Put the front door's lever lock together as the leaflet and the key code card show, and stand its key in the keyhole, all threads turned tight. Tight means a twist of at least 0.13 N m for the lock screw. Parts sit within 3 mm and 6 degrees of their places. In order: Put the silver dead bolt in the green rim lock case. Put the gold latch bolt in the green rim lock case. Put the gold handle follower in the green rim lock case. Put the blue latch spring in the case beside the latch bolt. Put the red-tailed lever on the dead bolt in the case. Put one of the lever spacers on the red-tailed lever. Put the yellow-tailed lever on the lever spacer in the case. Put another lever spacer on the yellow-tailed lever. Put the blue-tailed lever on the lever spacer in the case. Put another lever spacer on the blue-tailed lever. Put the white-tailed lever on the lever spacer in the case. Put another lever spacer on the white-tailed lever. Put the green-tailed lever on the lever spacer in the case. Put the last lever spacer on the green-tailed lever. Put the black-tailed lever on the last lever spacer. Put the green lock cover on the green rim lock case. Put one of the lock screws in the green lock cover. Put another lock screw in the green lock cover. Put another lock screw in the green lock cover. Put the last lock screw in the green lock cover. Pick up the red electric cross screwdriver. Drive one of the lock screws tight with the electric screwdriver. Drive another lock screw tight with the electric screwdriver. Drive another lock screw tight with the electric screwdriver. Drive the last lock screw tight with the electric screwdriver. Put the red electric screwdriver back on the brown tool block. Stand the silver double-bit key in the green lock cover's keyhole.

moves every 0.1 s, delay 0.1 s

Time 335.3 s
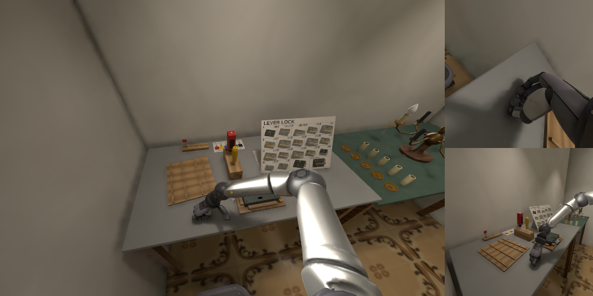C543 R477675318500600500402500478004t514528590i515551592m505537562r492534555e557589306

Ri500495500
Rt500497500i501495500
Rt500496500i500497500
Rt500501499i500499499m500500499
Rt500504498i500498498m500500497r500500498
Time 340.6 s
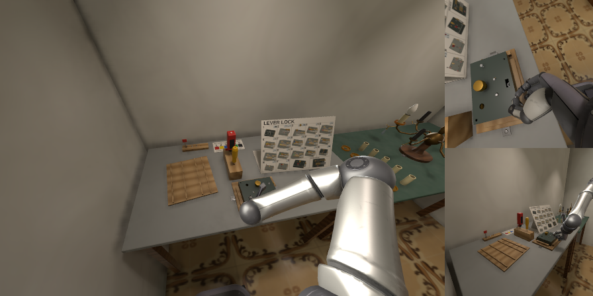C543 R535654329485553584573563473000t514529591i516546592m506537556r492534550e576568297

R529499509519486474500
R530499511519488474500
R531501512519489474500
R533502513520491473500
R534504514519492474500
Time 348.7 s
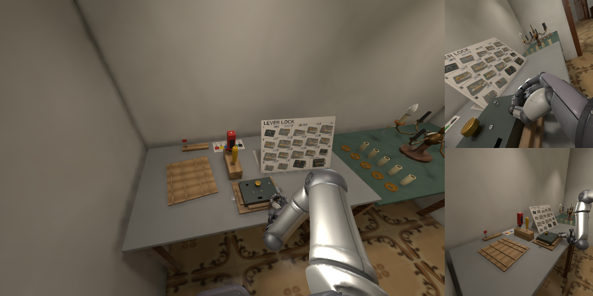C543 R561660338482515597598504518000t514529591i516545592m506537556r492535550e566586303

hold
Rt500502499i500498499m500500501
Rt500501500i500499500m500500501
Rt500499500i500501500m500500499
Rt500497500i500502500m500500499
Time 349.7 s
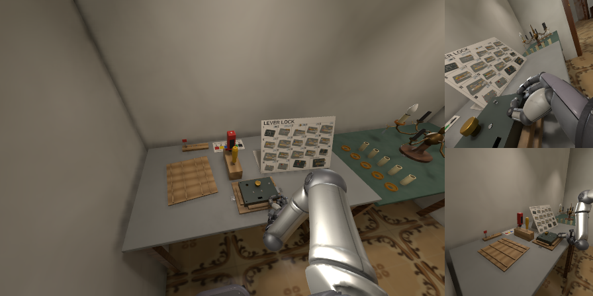C543 R561660338482515597598504518007t514524591i515552592m506536558r492534552e566586303

R500494500
R499487500i500500499r500500501
R496472504
R493458508
R489445515501500500500
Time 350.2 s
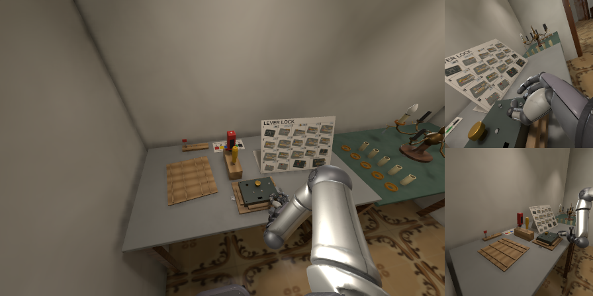C543 R561654339482515597598504518008t514525591i515554591m506536562r492534555e567582302

R485438521
R482435525
R481434526
R480434527
R480434527
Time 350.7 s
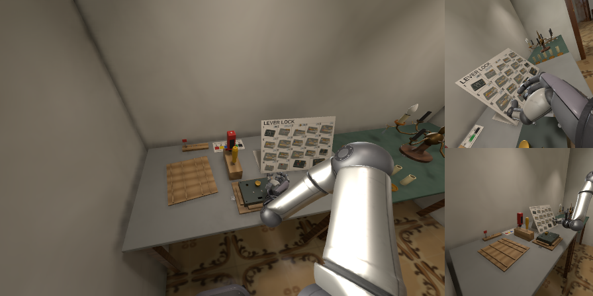C543 R554627349482515597598504518008t514525591i515554591m506536562r492534555e570559298

R480434527
R481435526
R483441524
R485451520
R490469512
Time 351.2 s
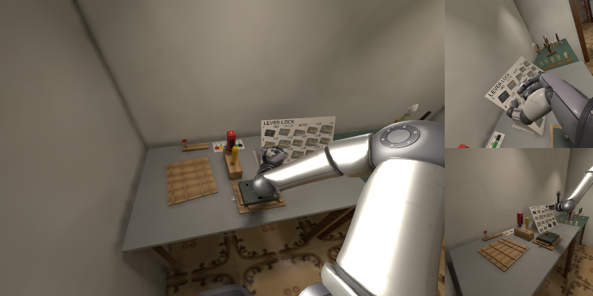C543 R547600361482515597598504518008t514525591i515554591m506536562r492534555e570540289

hold
hold
R499499500
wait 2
R498499500499500499500
R498499501498501497500
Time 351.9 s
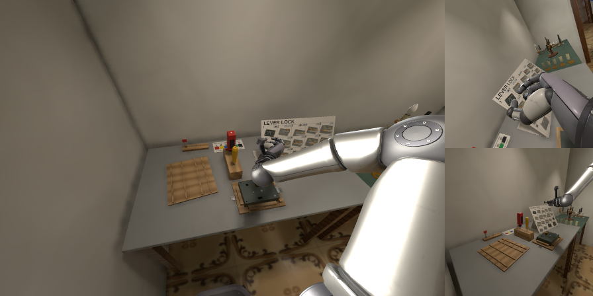C543 R545595363482515597598504518008t514525591i515554591m506536562r492534555e569536286

R497498504496501495500e499502502
R496498506494502492500e502505503
R495497508491503489500e504508504
R495497510488504486500e504510505
R495497511485504485500e504511506
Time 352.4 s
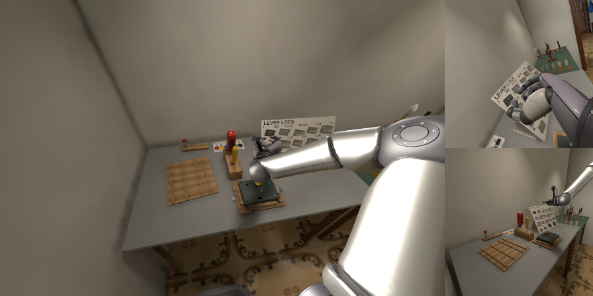C543 R544595365485521597599498516008t514525591i515554591m506536562r492534555e569537287

R495497511482505484500e505512506
R496497510478504484500e506513506
R497498509474503484500e507514506
R499498507470501484500e507515505
R500499505468499486500e507515505
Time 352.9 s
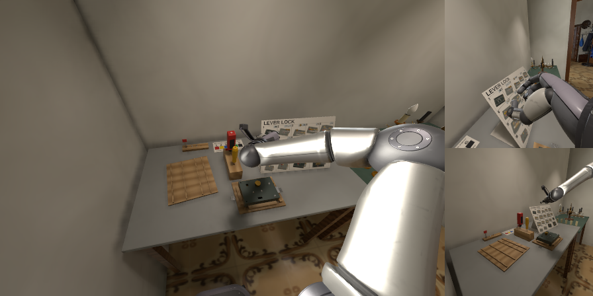C543 R543595369500551586596477513008t514525591i515554591m506536562r492534555e571543290

R501499502466497488500e508515504
R501499499465494491500e508515503
R501499496465491493500e508514502
R501498494466489496500e508514502
R501497493468487498500e508513501
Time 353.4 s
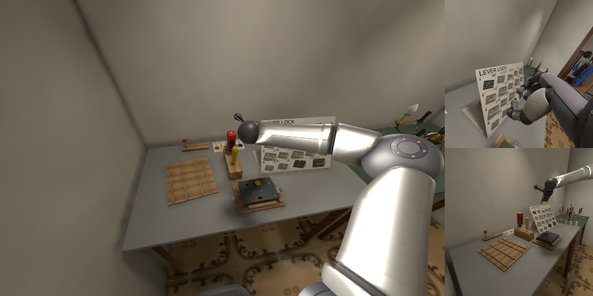C543 R544596369508586550591473532008t514525591i515554591m506536562r492534555e574549291

R502497492471486500500e507512501
R502497492475486501500e506510500
R501496492480487502500e506508499
R501496493484488502500e504507500
R500496495488491502500e503505500
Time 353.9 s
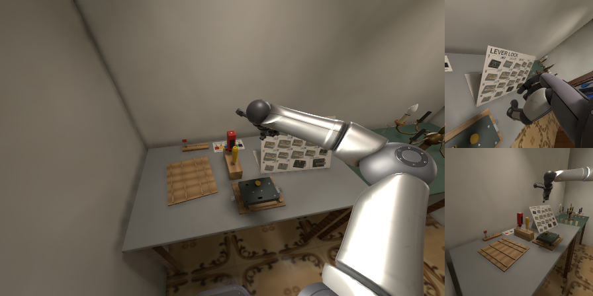C543 R545595365503599512582491557008t514525591i515554591m506536562r492534555e577554292

R500497496492494501500e502504500
R499498498496497501500
hold
hold
hold
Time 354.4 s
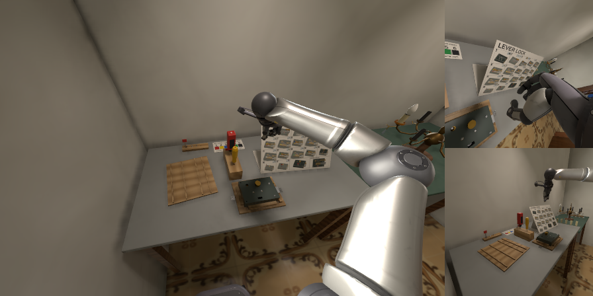C543 R545594364500600500576500565008t514525591i515554591m506536562r492534555e578556292

Ri500501501m499500501
Rt501496505i499506507m499500507
Rt500484512i499518513m499506523
Rt500474513i501528512m498528539
Rt500471507i504526506m501549535
Rt499479502i504514501m502549521
Rt498489499i502507499m501526505
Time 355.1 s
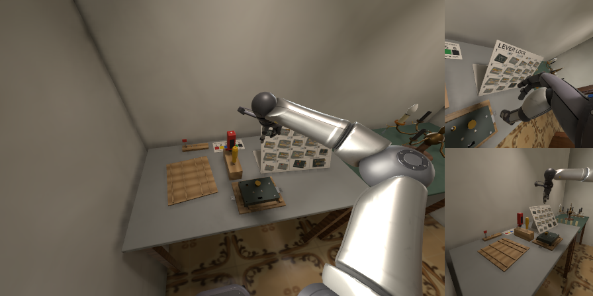C543 R545594364500600500576500565044t514506604i515578605m505548594r492534555e578556292

Rt498495499i503503499m500513500
hold
hold
B505497507
B515493521
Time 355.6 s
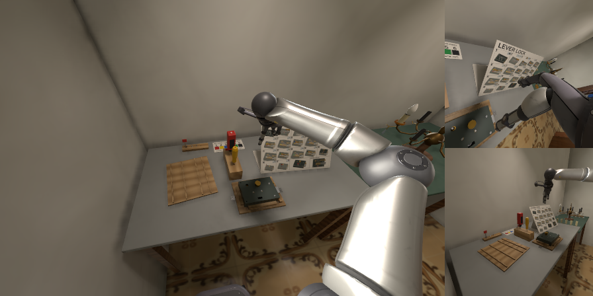C543 R545594364500600500576500565080t512490603i520587605m505590606r492534555e578556292

B527488537
B538484551
B546480561
B550478567
B551478570
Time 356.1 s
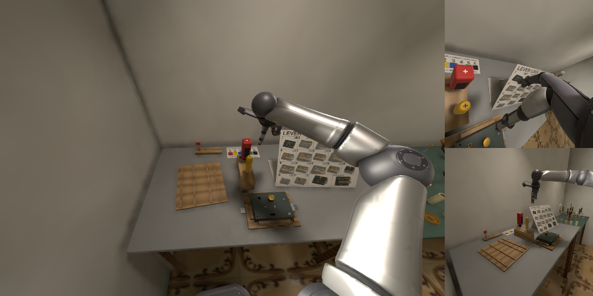C543 R545594364500600500576500565080t512490603i520586605m505590606r492534555e578556292

R498498498 B550480568
B546481562
B539484553
B529487541
B517492525
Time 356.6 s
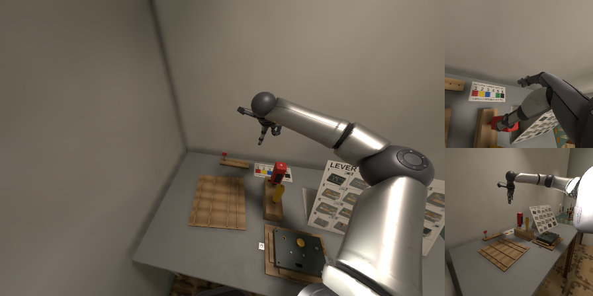C543 R545594363500600499576500565080t512490603i520586605m505590606r492534555e577555294

B506497509
hold
hold
hold
hold
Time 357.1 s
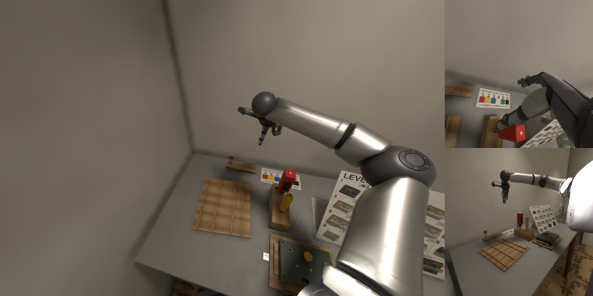C543 R545594363500600500576500565080t512490603i520586605m505590606r492534555e578555292

hold
hold
hold
R496511503500498500500t500504501i500496500m500495500
R492525510500496500500t500511501i500489500m500488500
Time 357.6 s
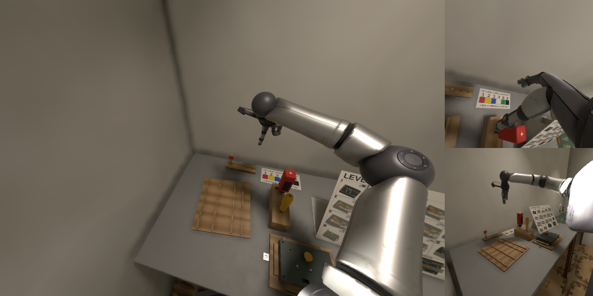C543 R545594364500600500576500565080t512490603i520586605m505590606r492534555e578556292

R488542517500492500500t500513501
R485551521500488500500t500513500m500489499
R484558522500485500500t500511500i500493499m500489500
R483560523501482500500t500512500i500489500m500488500
R483561523501481500500t500513500i500488500m500488500
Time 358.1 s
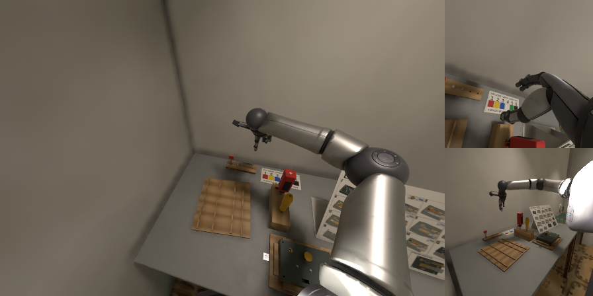C543 R541609370500600499569501572059t513504605i520575605m505576605r492534555e575561296

R483561523501480500500t500512500i500488500m500488500
R484560523501480500500t500510500i500488500m500488500e484529513
R484561523501480500500t500509500i500494500m500493500e482534513
R484561522501482500500t500503500i500495500m500495500
R485560521501484500500t500504500m500497500
